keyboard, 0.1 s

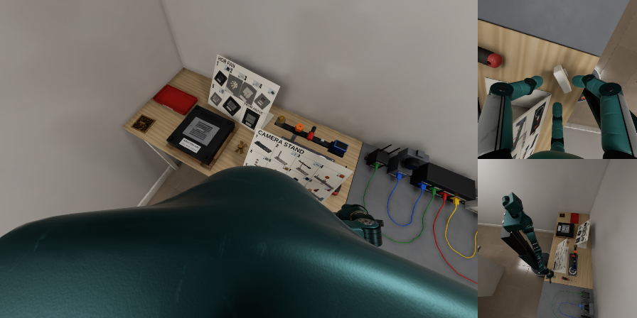R 433 756 46, 0 100 0, -69 0 -72, 56, tips 0 -36 152, 32 18 153, -31 18 152. Base. Camera 1691, 0 91 41, 100 0 0

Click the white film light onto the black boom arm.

> f2 s1
